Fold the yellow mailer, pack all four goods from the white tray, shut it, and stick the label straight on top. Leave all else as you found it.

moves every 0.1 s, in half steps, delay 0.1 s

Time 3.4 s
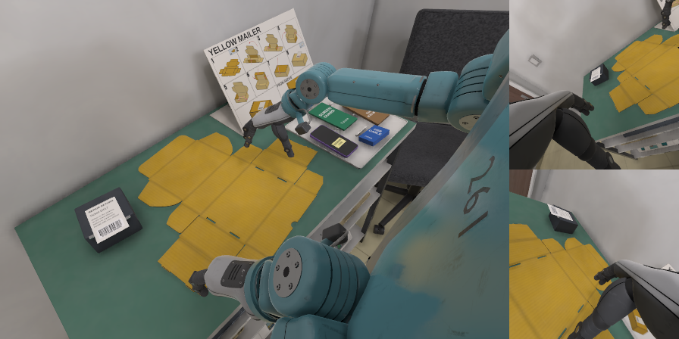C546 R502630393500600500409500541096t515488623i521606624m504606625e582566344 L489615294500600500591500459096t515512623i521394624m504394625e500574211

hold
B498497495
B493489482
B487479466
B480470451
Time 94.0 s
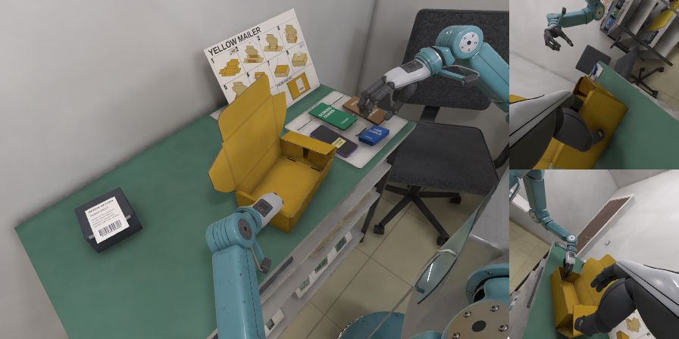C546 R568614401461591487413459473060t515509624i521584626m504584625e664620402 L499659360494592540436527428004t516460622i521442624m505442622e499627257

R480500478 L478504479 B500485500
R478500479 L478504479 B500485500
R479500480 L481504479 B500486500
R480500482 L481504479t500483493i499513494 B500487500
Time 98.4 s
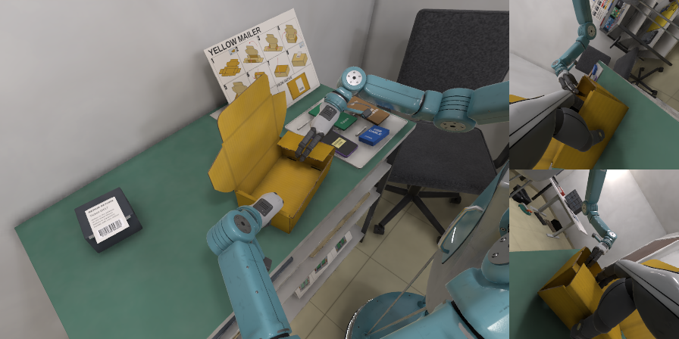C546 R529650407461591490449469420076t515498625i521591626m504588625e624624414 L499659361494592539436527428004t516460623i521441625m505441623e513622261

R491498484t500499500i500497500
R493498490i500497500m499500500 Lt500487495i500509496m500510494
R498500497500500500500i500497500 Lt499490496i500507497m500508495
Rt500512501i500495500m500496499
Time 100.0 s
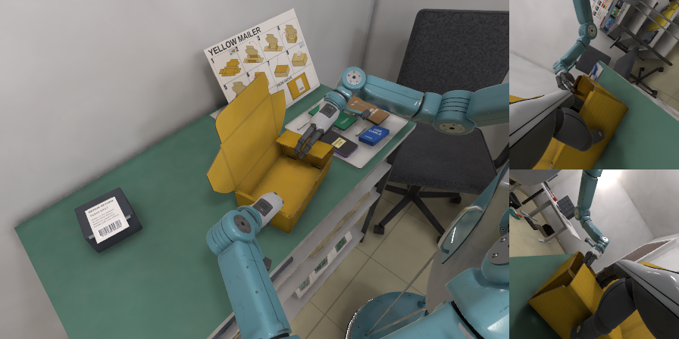C546 R529647407453586478453454425073t515497624i521584625m504586625e625626413 L499659361494592540436527428004t516460623i522442624m505442622e512622261

R499504498502500499500t502538498i499479497m500489498
R497506495507500495500t503538498i499482498
R495506493513498494500t504539496i499482497m500490498
R495508489518498490500
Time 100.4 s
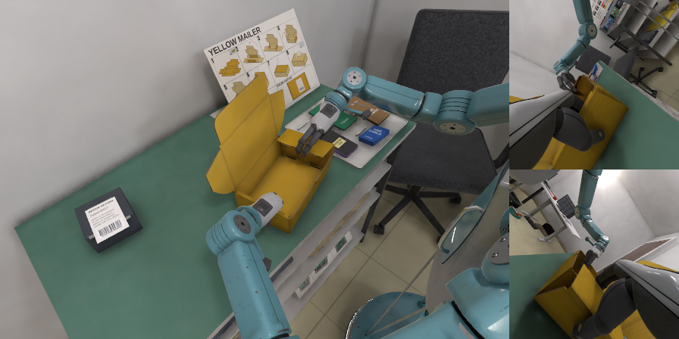C546 R529648408455588481451459423062t513502624i521577625m504580624e625625413 L499659360494592539436527428004t516461623i522442624m505443622e512622261

R493512486522500487500i500483497
R491518484524500486500t504534496i500483497
R491518487520498486500t503532496
R494510492510498493500t503529497i500485498m500494499
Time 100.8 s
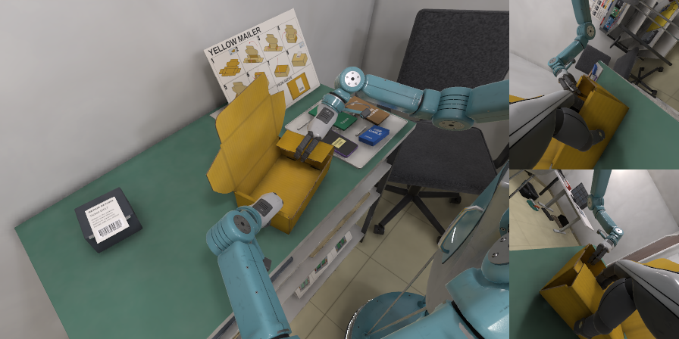C546 R529652406465594497448478418056t514506624i521577624m504578624e622623414 L499659360494592539436527428004t516461623i522442624m505443622e512622261

Rt502525498i500487498m500496499 Li498513495m500513492
R499502496500500500500t502522499i500489499m500497500
Rt502520499i500490499m500498500
Rt502519499
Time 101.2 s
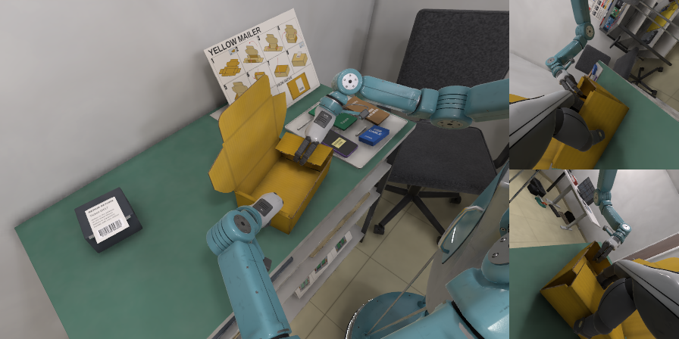C546 R528652406467594499447481417057t515506624i521577625m504578625e622623414 L499659360494592539436527428004t516461623i521442625m504443622e512622261

Ri500490499
Rt501511501i500494500m500498500
Rt500501500i500499500m500499500
Rt500499500i500501500m500501500
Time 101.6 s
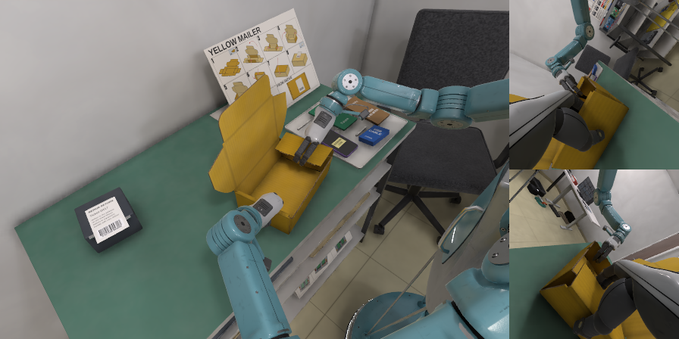C546 R528652406467594499447481417059t515504624i521578625m504578625e622623414 L499659360494592539436527428004t516461623i521442625m504443622e512622261

R499500498i500501500m500502500
R499498498498500501500t500501500i500501500m500502500
R499494498493500505500t500500501i500501500m500502500
R500488500487500509500t500495500i500511500m500512500
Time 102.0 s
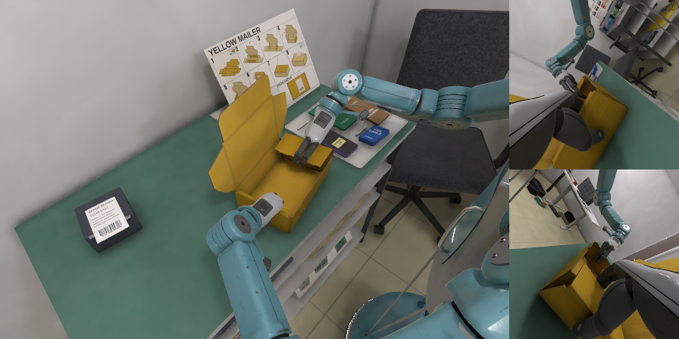C546 R528652405466594498448479417065t515501624i521581625m504581625e622623414 L499659360494592539436527428004t516461623i521442625m504442622e512622261

R503484505480500514500t500494500i501515500m500516500
R505484507474500515500i501513500m500511500
R504484509473500517500t501497500i500503500m500503500
R503488505475500517500i500498500m500499500
